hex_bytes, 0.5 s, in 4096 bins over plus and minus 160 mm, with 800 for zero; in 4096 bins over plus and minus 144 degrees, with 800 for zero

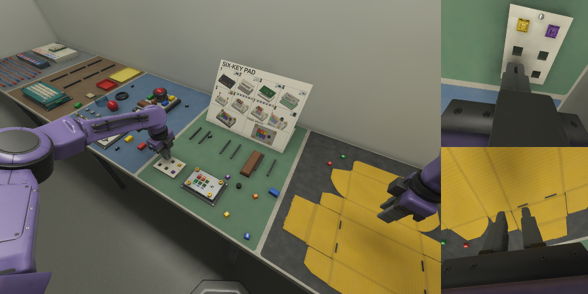R 446 485 195, 0 100 0, -66 0 -75, 24. L -226 603 484, 0 100 0, -52 0 -85, 3. Base. Camera 638, 0 75 66, 100 0 0

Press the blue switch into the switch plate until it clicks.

800800800800800800BE4CF08B26D0800800800FEB800800800
